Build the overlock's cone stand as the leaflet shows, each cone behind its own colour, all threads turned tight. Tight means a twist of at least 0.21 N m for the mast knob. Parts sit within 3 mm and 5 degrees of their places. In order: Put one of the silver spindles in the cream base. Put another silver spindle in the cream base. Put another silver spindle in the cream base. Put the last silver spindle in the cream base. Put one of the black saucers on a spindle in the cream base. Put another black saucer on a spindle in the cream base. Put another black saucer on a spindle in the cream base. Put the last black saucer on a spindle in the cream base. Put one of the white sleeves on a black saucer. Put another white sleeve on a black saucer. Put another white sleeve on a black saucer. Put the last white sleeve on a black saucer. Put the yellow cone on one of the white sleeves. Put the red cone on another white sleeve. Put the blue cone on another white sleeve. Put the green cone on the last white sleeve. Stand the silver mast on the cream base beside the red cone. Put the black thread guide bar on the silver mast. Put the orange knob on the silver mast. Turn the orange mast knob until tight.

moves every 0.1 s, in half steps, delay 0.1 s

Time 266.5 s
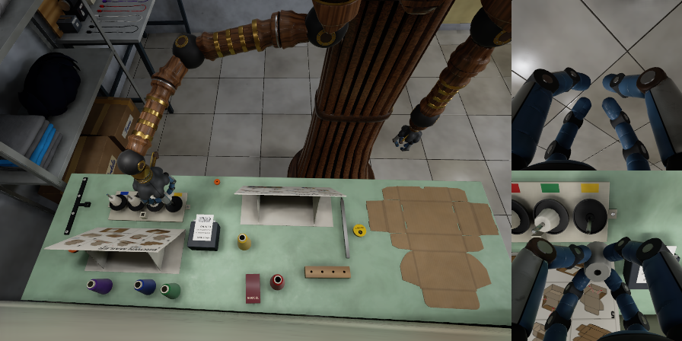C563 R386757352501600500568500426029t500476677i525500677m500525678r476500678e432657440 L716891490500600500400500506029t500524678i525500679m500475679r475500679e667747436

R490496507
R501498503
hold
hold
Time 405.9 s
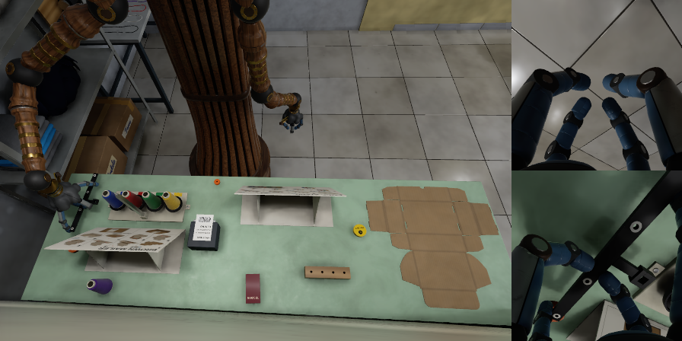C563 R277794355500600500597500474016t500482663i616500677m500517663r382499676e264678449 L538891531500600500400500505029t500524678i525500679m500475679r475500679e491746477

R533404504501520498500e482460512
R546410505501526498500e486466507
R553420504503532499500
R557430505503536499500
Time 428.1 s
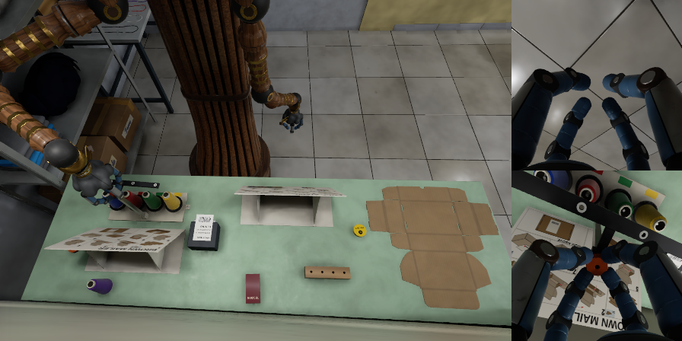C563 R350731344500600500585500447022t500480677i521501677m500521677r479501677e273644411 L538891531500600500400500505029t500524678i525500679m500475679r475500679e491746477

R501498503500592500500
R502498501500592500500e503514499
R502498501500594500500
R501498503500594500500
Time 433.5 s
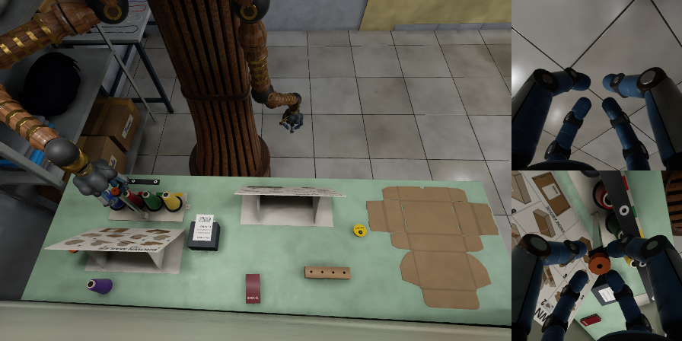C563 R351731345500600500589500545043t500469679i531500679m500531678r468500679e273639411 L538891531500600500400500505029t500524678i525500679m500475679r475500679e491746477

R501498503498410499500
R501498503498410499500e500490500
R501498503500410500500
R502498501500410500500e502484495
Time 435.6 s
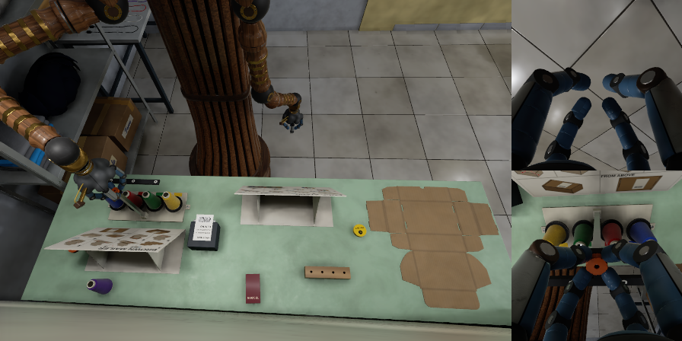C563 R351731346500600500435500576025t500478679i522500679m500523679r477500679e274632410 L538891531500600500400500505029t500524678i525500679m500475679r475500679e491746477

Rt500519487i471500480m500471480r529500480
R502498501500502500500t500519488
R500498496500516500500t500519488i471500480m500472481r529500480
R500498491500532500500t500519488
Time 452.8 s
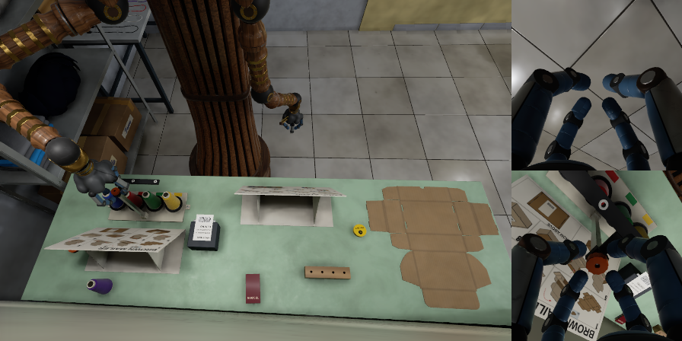C563 R351732346500600500599500513044t500468679i532500679m500531679r469500679e273639411 L538891531500600500400500505029t500524678i525500679m500475679r475500679e491746477

R502498501500410500500e502488496
R502498501500410500500
R502498501500410500500e502486496
R501498503500410500500
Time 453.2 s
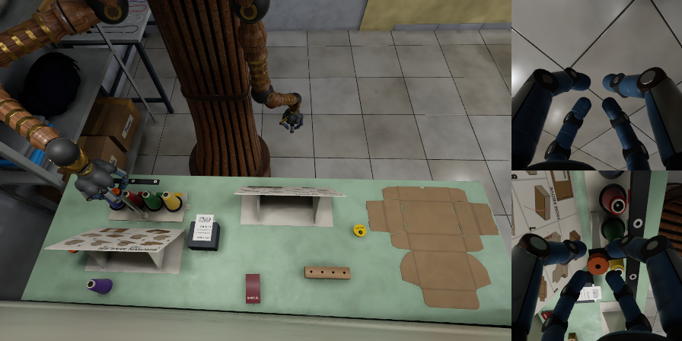C563 R351732345500600500574500568044t500468679i532500679m500531679r469500679e273637410 L538891531500600500400500505029t500524678i525500679m500475679r475500679e491746477

R501498503500410500500e502488496
R501498503498410499500
R501498503498408499500e501488498
R501498503500408500500
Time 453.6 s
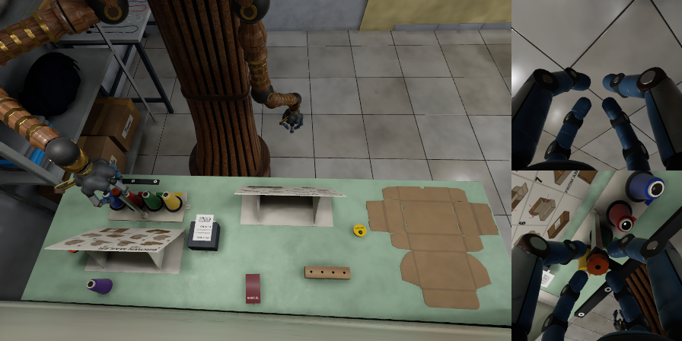C563 R351732346500600500503500600044t500468679i532500679m500531679r469500679e273634410 L538891531500600500400500505029t500524678i525500679m500475679r475500679e491746477

R501498503500410500500
R502498501500410500500e501490498
R502498501500416500500
R501498503500450500500
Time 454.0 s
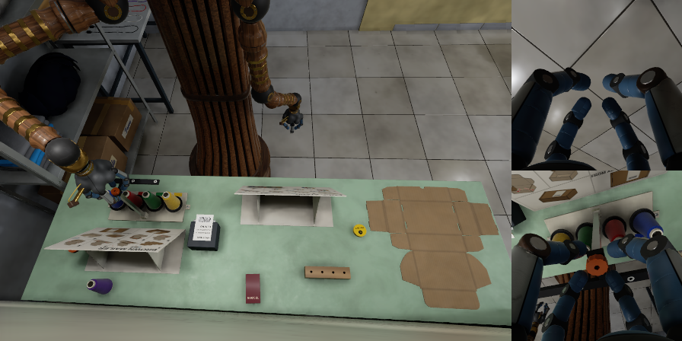C563 R351732345500600500439500579044t500468679i532500679m500531679r469500679e274632409 L538891531500600500400500505029t500524678i525500679m500475679r475500679e491746477

R501498503500484500500
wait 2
Rt500503500i497500500m500498500r503500500
Rt500508500i491500500m500492500r508500500
Rt500505500i497500500m500497500r503500500
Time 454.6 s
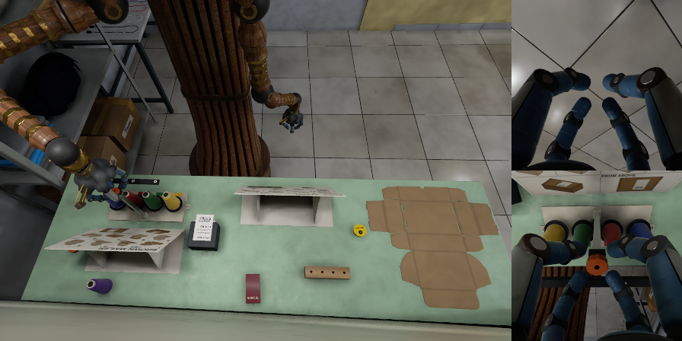C563 R351732346500600501434500575041t500470679i531500679m500531679r470500679e274632409 L538891531500600500400500505029t500524678i525500679m500475679r475500679e491746477

Rt500507497i489500495m500489496r511500495
Rt500502500i497500500m500498500r502500500
Rt500504501i496500501m500497501r503500501
Rt500499501i501500501m500501501r499500501
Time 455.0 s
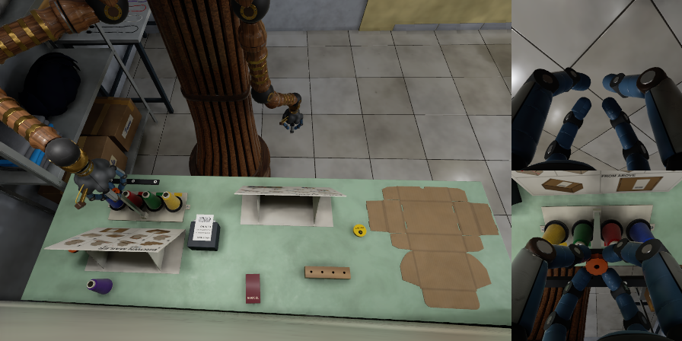C563 R351732346500600501434500575028t500476678i524500678m500524678r476500678e274632409 L538891531500600500400500505029t500524678i525500679m500475679r475500679e491746477

Rt500508495i487500492m500486492r513500492
Rt500516489i475500483m500474483r526500483
Rt500521486i469500479m500469479r531500479
R502496501498502499500t500519488i471500481m500471481r529501481
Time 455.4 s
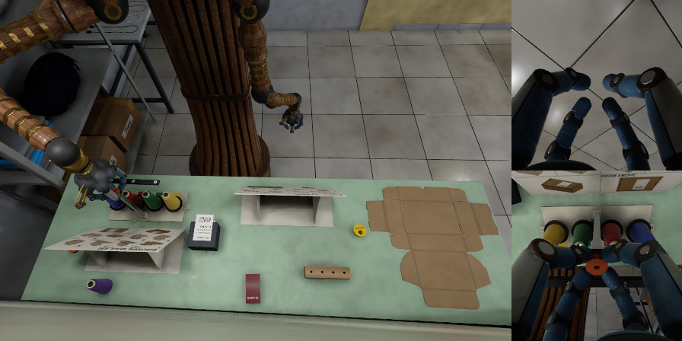C563 R351732346500600501434500575023t500479677i521500676m500521676r478499677e274632409 L538891531500600500400500505029t500524678i525500679m500475679r475500679e491746477

R501496498498516499500
R501498494500534500500i473499482e505500493
R502498496500558500500
R503498499499580502500
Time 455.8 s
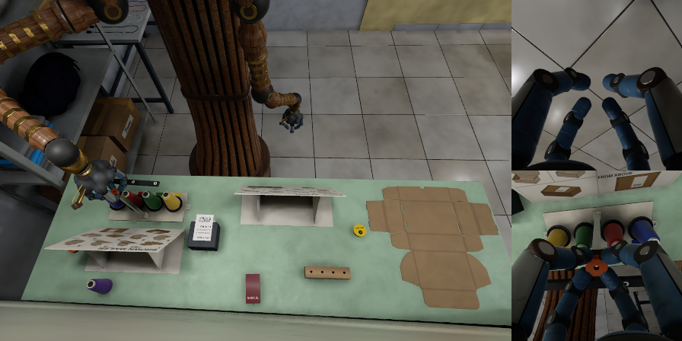C563 R351732344501600500449500586022t500479676i520501676m499521676r479499676e274633409 L538891531500600500400500505029t500524678i525500679m500475679r475500679e491746477

R501498503499590502500e500508500
R501498503500592500500
R501496503500592500500e500508500
R501496503500590500500
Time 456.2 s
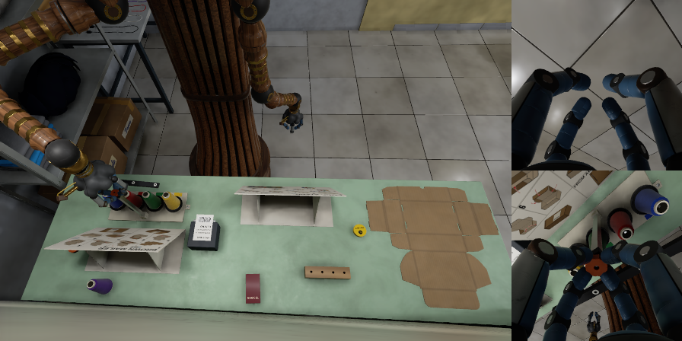C563 R351732344501600500515500599022t500479676i521501676m499521676r479499676e274635409 L538891531500600500400500505029t500524678i525500679m500475679r475500679e491746477

R501498503500590500500e503508497
R501498503500592500500
R504496502499592502500
R504496502501590503500e502508496
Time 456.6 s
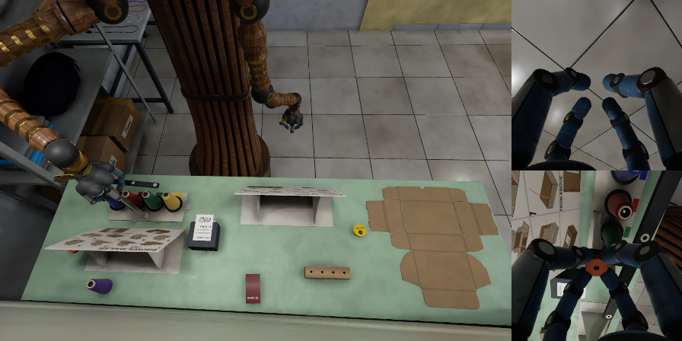C563 R351732344501600500570500572022t500479676i521501676m499521676r479499676e273637410 L538891531500600500400500505029t500524678i525500679m500475679r475500679e491746477

R501498503502590501500i473498482m502472482r529502482
R501496503500592500500e499510502
R501496503500592500500
R501498503500590500500e503514499
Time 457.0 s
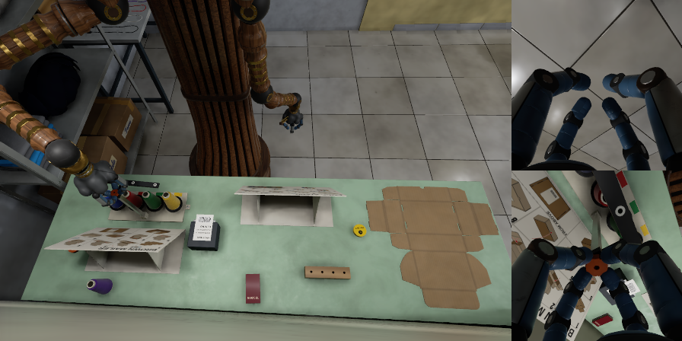C563 R351732344500600499600500500022t500479676i521500676m500521676r479499676e273640411 L538891531500600500400500505029t500524678i525500679m500475679r475500679e491746477

R501498503500590500500
R502498501500592500500e503516499
R502496501502592501500
R501496503502594501500e503512497
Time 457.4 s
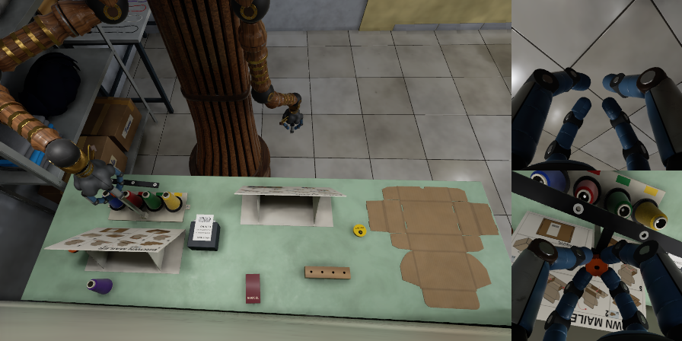C563 R351732344500600499582500442022t500479676i521500676m500521676r479499676e273643411 L538891531500600500400500505029t500524678i525500679m500475679r475500679e491746477

R503498503500596500500
R503498503500594500500
R501496503500594500500e502516501
R502496501500596500500
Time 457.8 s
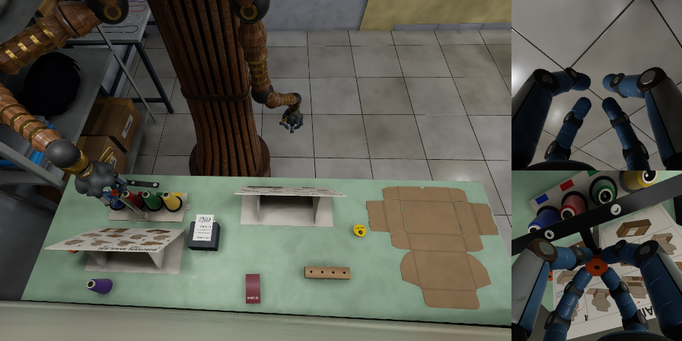C563 R351732344500600500522500403022t500479676i521500676m500521676r479499676e273647412 L538891531500600500400500505029t500524678i525500679m500475679r475500679e491746477

R502498501500596500500
R501498503500594500500e500520504
R503496503500594500500
R501496503500596500500e504520502
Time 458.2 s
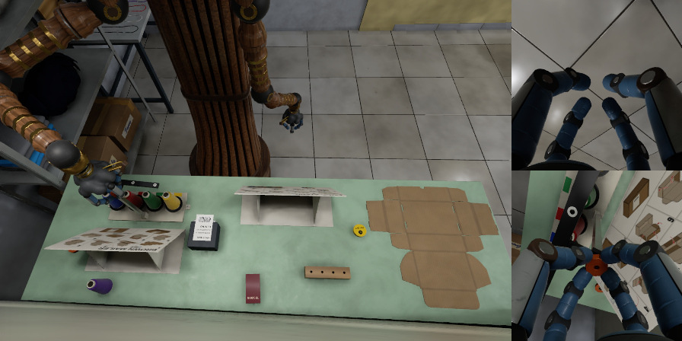C563 R351732344500600500443500418022t500479676i521500676m500521676r479499676e273653413 L538891531500600500400500505029t500524678i525500679m500475679r475500679e491746477

R501498503500596500500
R503496503500594500500e502524505
R503496503500594500500
R502498501499596502500e502526505
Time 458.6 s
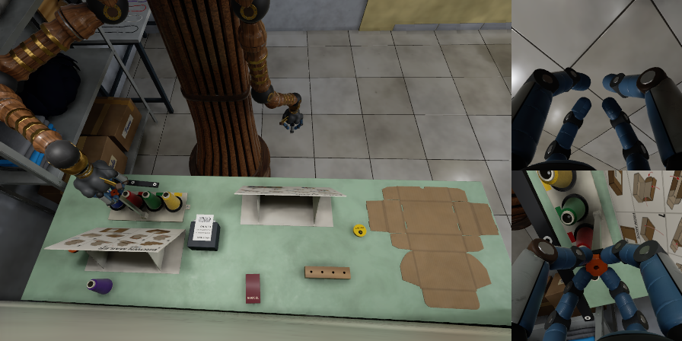C563 R351732344500600501403500477022t500479676i521500676m500521676r479499676e274658414 L538891531500600500400500505029t500524678i525500679m500475679r475500679e491746477

R502498501499596502500
R504496502498572499500e502520505
R501496503498534499500
hold
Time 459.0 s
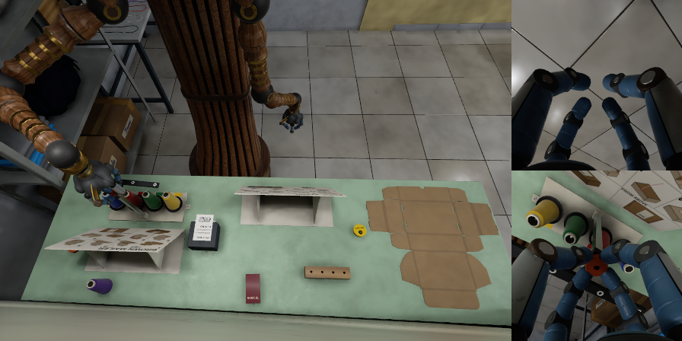C563 R351732344501600500407501537022t500479676i521500676m500521676r479499676e274663415 L538891531500600500400500505029t500524678i525500679m500475679r475500679e491746477

hold
Rt500514492i479498488m502479488r522502487
Rt500505497i492499496m501492496r508501496
Rt500499500i501500500m500501500r499500500
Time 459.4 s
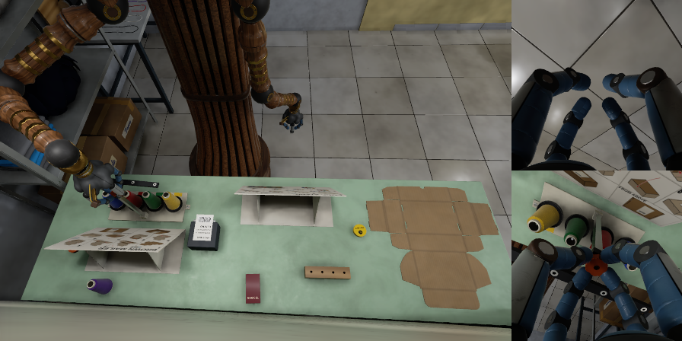C563 R351732344501600500407500538023t500479677i521500677m500521676r479499677e274662415 L538891531500600500400500505029t500524678i525500679m500475679r475500679e491746477

Rt500499500m500501500r499500500
Rt500499500i501500500m500502500r499500500
Rt500498499i501500499m500502499r498500499
Rt500496499i503500499m500503499r497500499
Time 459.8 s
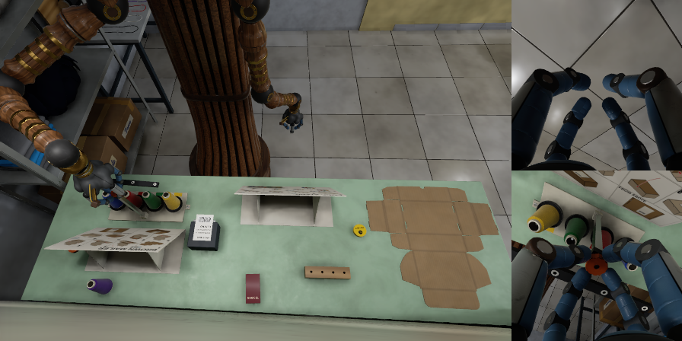C563 R351732344501600500407501538028t500476677i524500677m500524677r476499677e274662415 L538891531500600500400500505029t500524678i525500679m500475679r475500679e491746477

Ri503500499r497500499
Rt500498500i503500500r497500500
Rt500499501i503500501m500502501r498500501
R501500503500498500500t500497502i504500502m500504502r497501502
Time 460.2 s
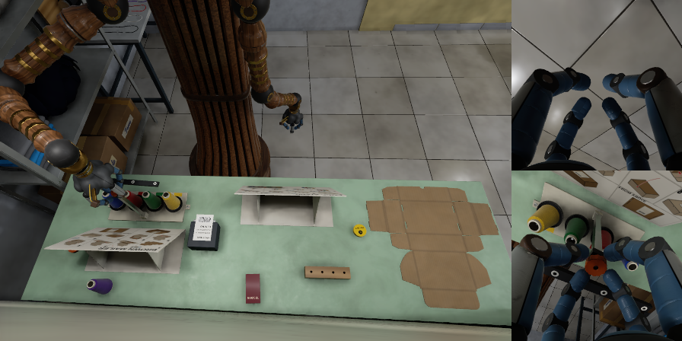C563 R351732344501600500407501538034t500473676i527500676m500526676r473499676e274662415 L538891531500600500400500505029t500524678i525500679m500475679r475500679e491746477

R501500507500484500500i504500502m500504502r497501502
R502498510500466500500t500497502m500504502r497501502
R501496507500440500500t500498501i502500501e498478495
R501498503500416500500i502500501
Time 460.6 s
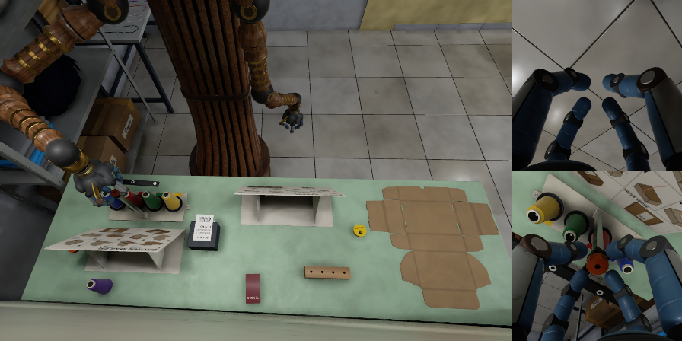C563 R351732345501600500401501511042t500469679i530500678m500530678r470500679e273660415 L538891531500600500400500505029t500524678i525500679m500475679r475500679e491746477

R502498501500406500500t500499500r499500500e497472492
R501498503500406500500m500501500r499500500
R501496503500406500500e499472493
R501498503500404500500
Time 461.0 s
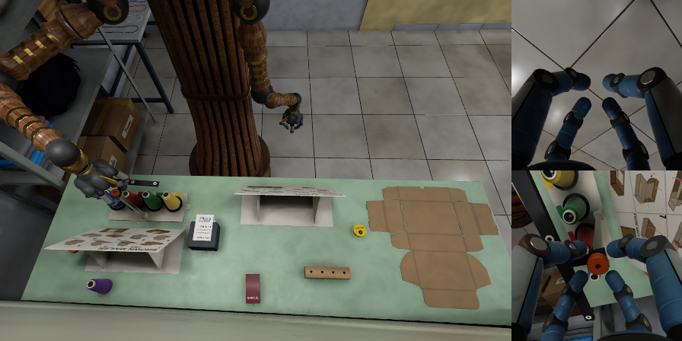C563 R351732345500600500418500442043t500468679i531500679m500531679r469500679e273654414 L538891531500600500400500505029t500524678i525500679m500475679r475500679e490746477

R501498503500404500500e501476492
R504498502500406500500
R502498501500406500500e497476497
R501498503500406500500
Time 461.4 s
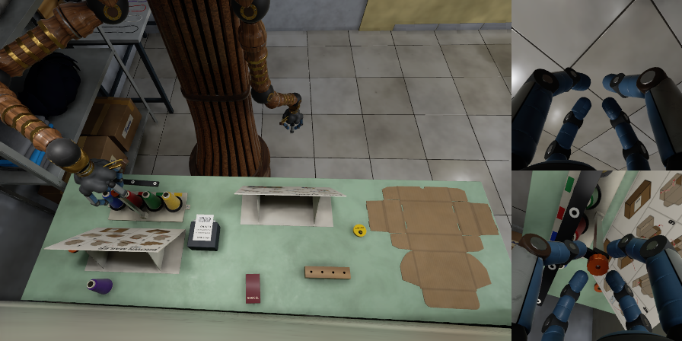C563 R351732345500600500470500405044t500468679i531500679m500532679r469500679e273650413 L538891531500600500400500505029t500524678i525500679m500475679r475500679e491746477

R501498503500406500500e500480496
R501498503500404500500
R502498501500404500500e500478496
R501498503500406500500
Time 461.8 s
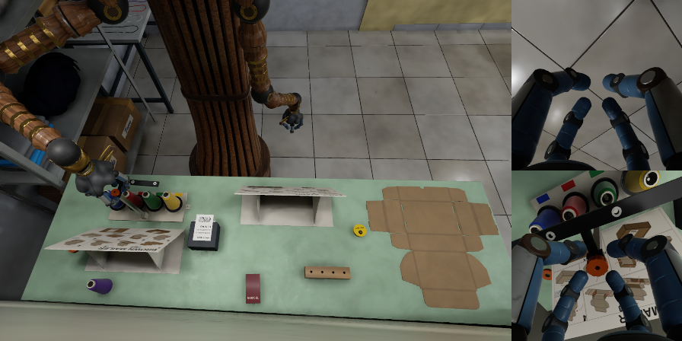C563 R351732345500600500550500414044t500468679i531500679m500532679r469500679e273644412 L538891531500600500400500505029t500524678i525500679m500475679r475500679e491746477

R501498503500406500500
R501498503500406500500e502486496
R501498503500408500500
R501498503500410500500e502480495
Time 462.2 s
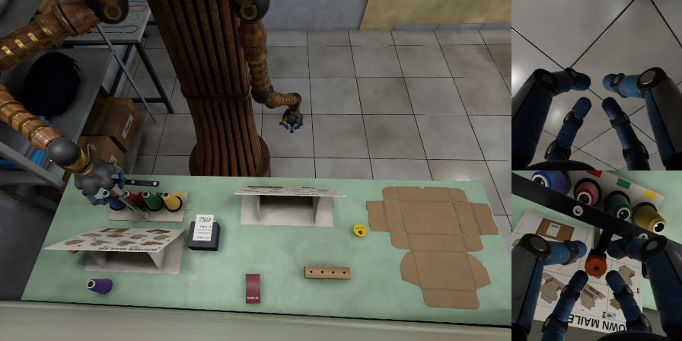C563 R351732345500600500592500461044t500468679i531500679m500532679r469500679e273642411 L538891531500600500400500505029t500524678i525500679m500475679r475500679e491746477

R502498501500410500500
R502498501500408500500
R501498503500408500500e502484496
R501498503500410500500
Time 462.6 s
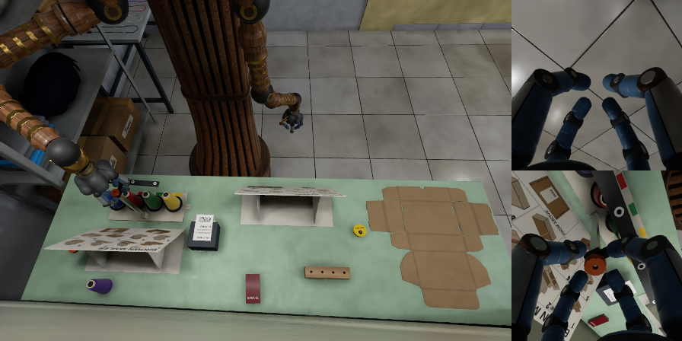C563 R351732345500600500592500538044t500468679i531500679m500532679r469500679e273638410 L538891531500600500400500505029t500524678i525500679m500475679r475500679e490746477

R501496503500410500500
R501498503500410500500e501488498
R501498503500410500500
R502498501500410500500e502488496
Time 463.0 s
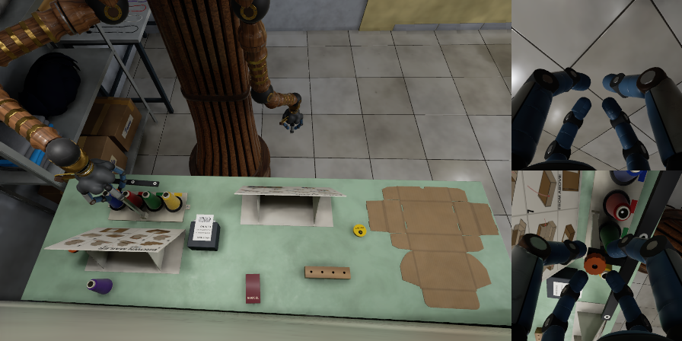C563 R351732345500600500553500585044t500468679i531500679m500532679r469500679e273636410 L538891531500600500400500505029t500524678i525500679m500475679r475500679e490746477

R502498501498408499500
R501498503498408499500e500490500
R501498503500410500500
R501498503500410500500e504490495
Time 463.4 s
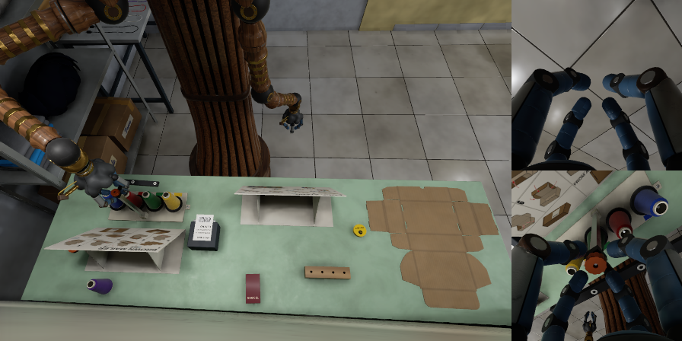C563 R351732345500600500485500599044t500468679i531500679m500532679r469500679e274633410 L538891531500600500400500505029t500524678i525500679m500475679r475500679e491746477

R501498503500410500500
R502498501500430500500
R502498501500468500500
hold
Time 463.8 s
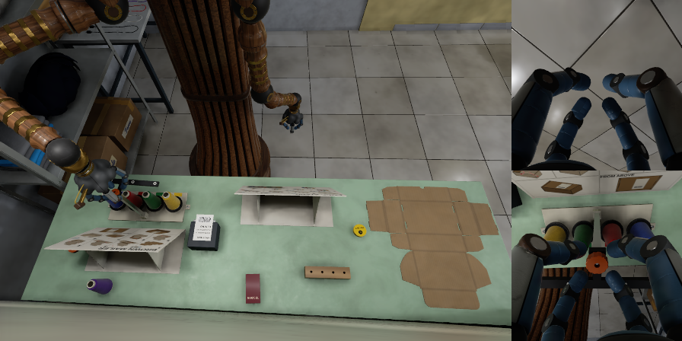C563 R351732345500600500433500574044t500468679i531500679m500532679r469500679e274632409 L538891531500600500400500505029t500524678i525500679m500475679r475500679e490746477

hold
R500498500t500503500i497500500m500498500r503500500
R499498497t500508500i491500500m500492500r508500500
Rt500511500i489500500m500489500r511500500
Rt500506497i490500496m500491496r509500496
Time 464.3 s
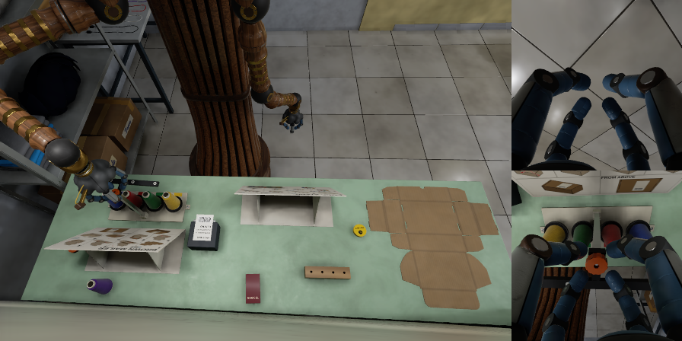C563 R351732345500600500434500575035t500473679i527500679m500528679r473500679e274632409 L538891531500600500400500505029t500524678i525500679m500475679r475500679e490746477

Rt500501500i498500500m500499500r502500500
Rt500502499i496500498m500497499r504500498
Rt500512495i483500492m500484493r517500492
Rt500521489i471500482m500471483r530500482
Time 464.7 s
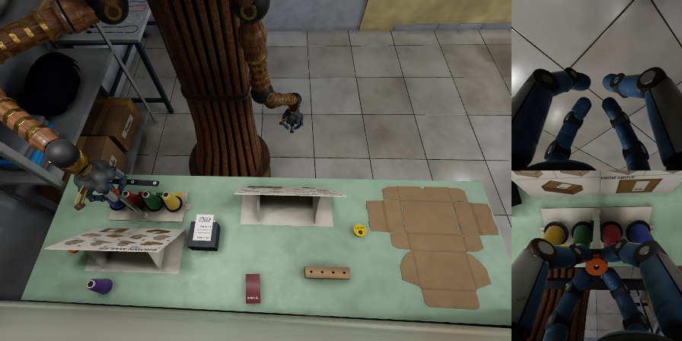C563 R351732345500600500434500575026t500478678i522500678m500523678r477500678e274632409 L538891531500600500400500505029t500524678i525500679m500475679r475500679e490746477

Rt500523486i466500477m500467478r534500477
R501498503500502500500
R502498501500514500500m499468479e501496498
R502498501500534500500i468501478r532499479
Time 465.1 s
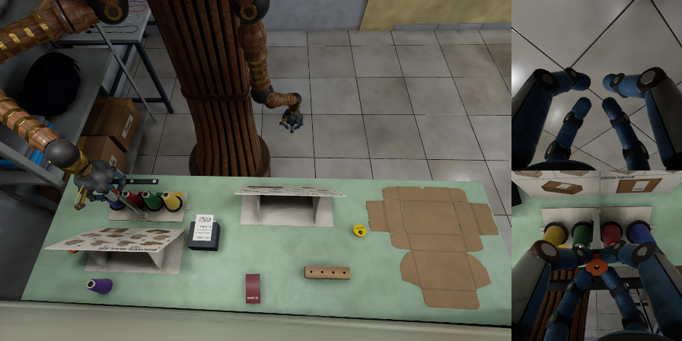C563 R351732345500600500434500575021t500480677i520499678m501521677r479501678e274632409 L538891531500600500400500505029t500524678i525500679m500475679r475500679e490746477

R502498501500560500500t500521487
R502498501500582500500e500506500
R502498501500590500500
R501498503499592502500
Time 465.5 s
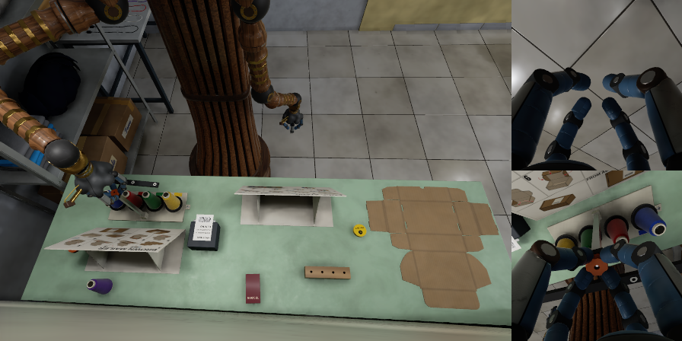C563 R351732344501600500481500598021t500480677i520499678m501521677r480501678e274633409 L538891531500600500400500505029t500524678i525500679m500475679r475500679e491746477

R501498503499592502500m498469479r531498479e500508500
R503498503500592500500
R503498503500592500500e500510500
R501498503500592500500
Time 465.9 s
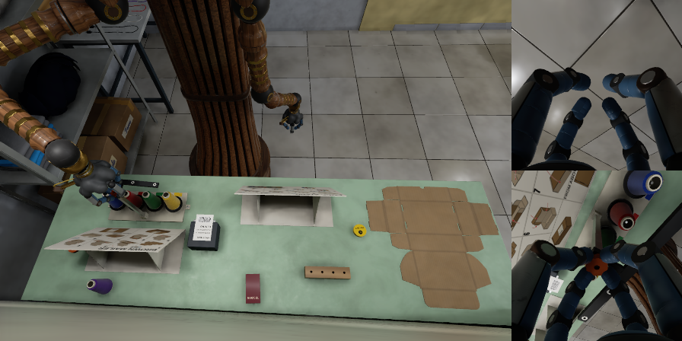C563 R351732344500600500550500587021t500480677i520499678m501521677r480501677e274636410 L538891531500600500400500505029t500524678i525500679m500475679r475500679e491746477

R502498501500592500500e500510500
R502498501500592500500
R501498503500592500500e503514499
R501498503500592500500i468502478m497469480r531497479
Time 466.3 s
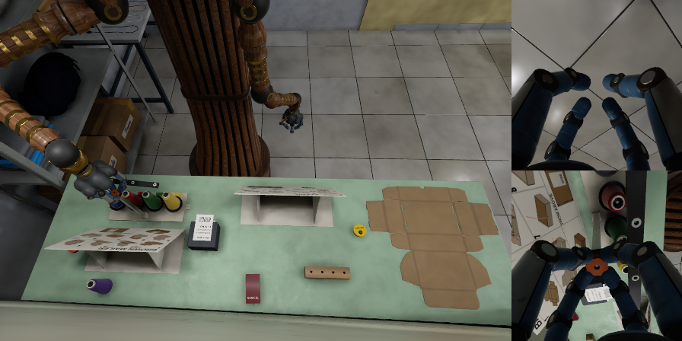C563 R351732344500600500591500542021t500480677i520499678m501521677r480501677e273638410 L538891531500600500400500505029t500524678i525500679m500475679r475500679e490746477

R504498502500592500500e500510500
R503498503502592501500
R501498503502592501500
R501498503500592500500e503514499
